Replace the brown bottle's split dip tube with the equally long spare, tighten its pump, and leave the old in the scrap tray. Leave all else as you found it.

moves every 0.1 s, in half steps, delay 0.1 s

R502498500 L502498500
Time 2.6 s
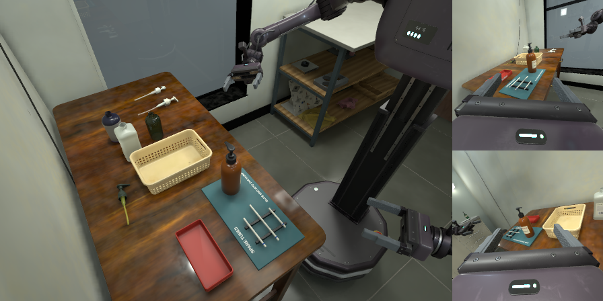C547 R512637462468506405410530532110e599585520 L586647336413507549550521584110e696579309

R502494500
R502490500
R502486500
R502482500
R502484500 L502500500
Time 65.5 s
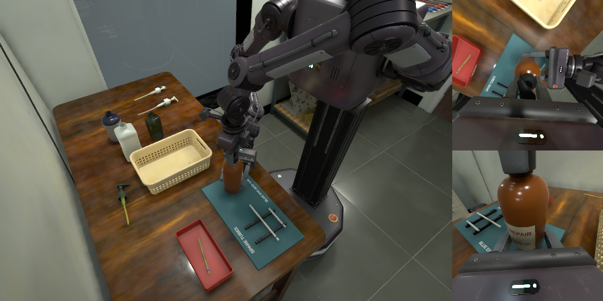C547 R504680385469530410405500532062e519636520 L505654390501600501555499583032e562540363

L502498498498580502500e497498506
L504498499498564502500e498504498
L505500497498554500500
R504500499500496498500 L505500497498542500500e498502502
L504498499498530502500
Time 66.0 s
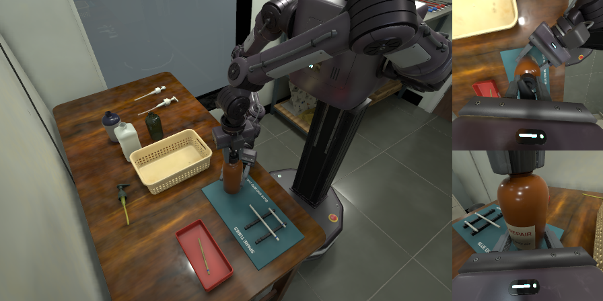C547 R503680385467531411406499535062e520637520 L505654390501600501596499528032e562540363

L504498499498522500500e498504498
R502498500500500500500 L502498500500498500500e498502500
hold
R500498500
hold
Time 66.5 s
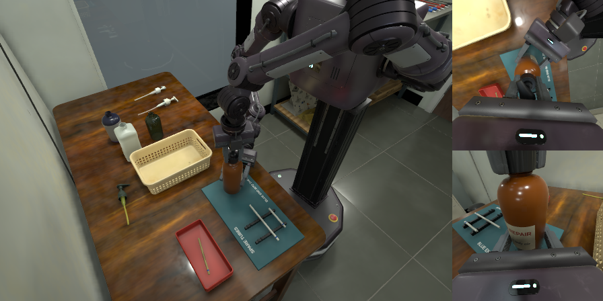C547 R503680385467531411406499534062e520636520 L505654390500600500598500518032e562540363

hold
R502498498500502500534 L504498501502498500540
L504498501502498500540
L504498501500498500540
R502498500 L504498503500498500540
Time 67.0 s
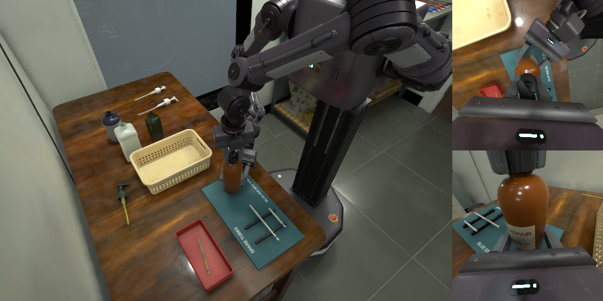C547 R503680385467531411406499534063e520636520 L505654389500600500598500519033e562540363

L502500500502498500536
hold
L502498498
hold
hold
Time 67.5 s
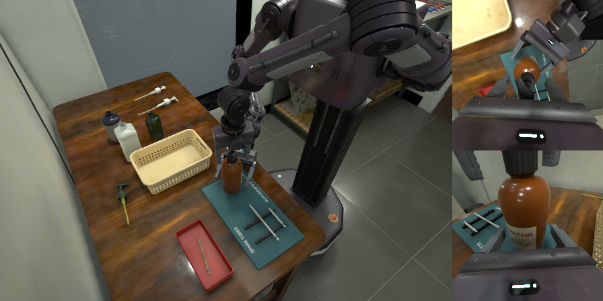C547 R503680385466531411406499535096e520636520 L505654390500600501598500519076e562540362

R505496507 L504488501
R510490516 L504474501
R517482533 L504452501
R523476548 L504432499
R527462561 L511414498
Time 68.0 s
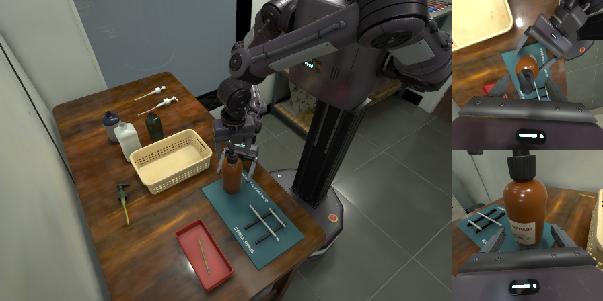C547 R505678391466531411406499535096e520634523 L505647390500600501598500519076e564537362

R530452568 L518406499
R528450563 L525412498
R524452552 L527428498
R516462537 L521452497
R509476522 L514472498
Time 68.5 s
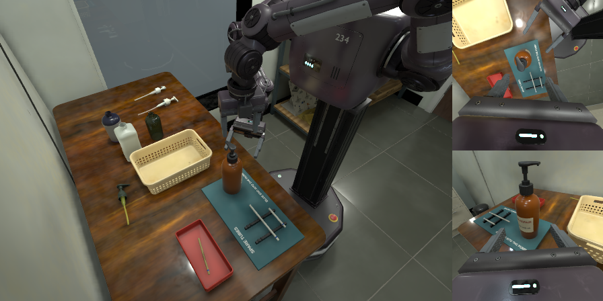C547 R512665407466531411406499535096e516618536 L510624389500600500598500519076e576525362

R505488509 L509486497
R504494503
R504498501
hold
hold
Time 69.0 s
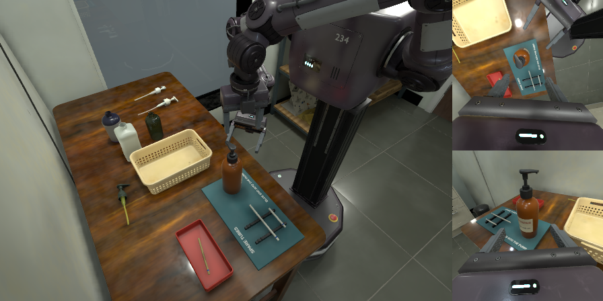C547 R512663410466531411406499535096e515614538 L511622389500600500598500519076e579523362

hold
hold
hold
hold
hold
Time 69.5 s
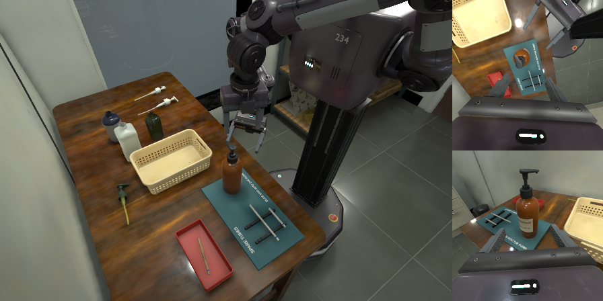C547 R512663409466531411406499535096e515614538 L511622389500600500598499519076e579523362

done
